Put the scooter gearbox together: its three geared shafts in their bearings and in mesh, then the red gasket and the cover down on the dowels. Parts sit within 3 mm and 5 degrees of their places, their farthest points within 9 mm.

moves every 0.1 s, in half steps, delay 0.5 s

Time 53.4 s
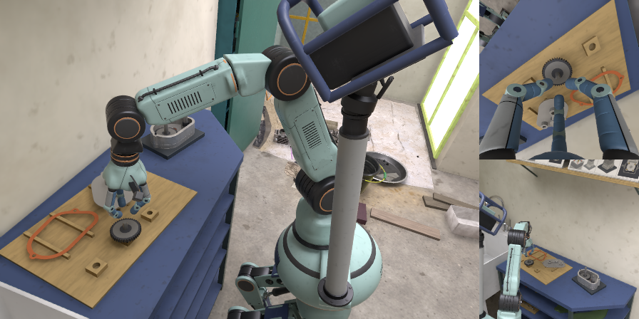C536 R450656403495600499400495498025t500480647i518510646m482510646e534568433

R499502504
R497508509
R493524512
R493540512
R497546509
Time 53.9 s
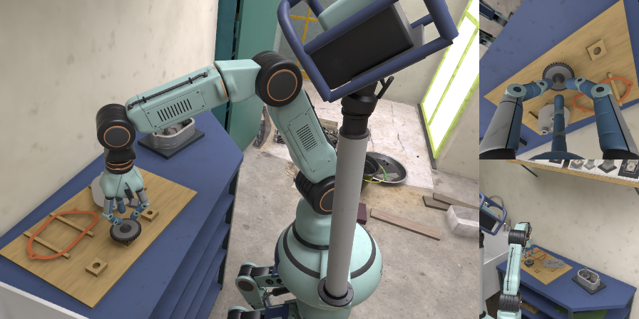C536 R450658403500600500400500498025t500480647i518510646m482510646e529571431

R499544504
R500528500
R500512500
hold
hold
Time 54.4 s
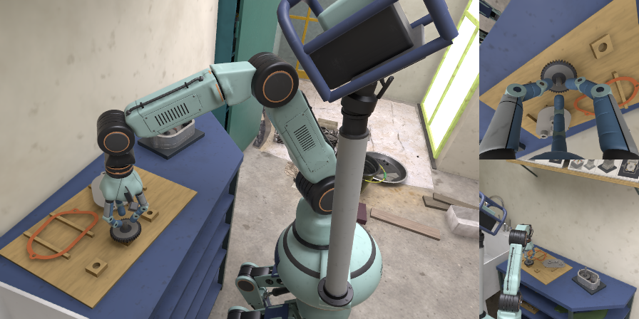C536 R449665405500600500400500498025t500480647i518510646m482510646e528572431

hold
R498504499t500506500i497498501m504498501
R498506499
Ri496498500m504498500
Rt500506500i495497500m505497500
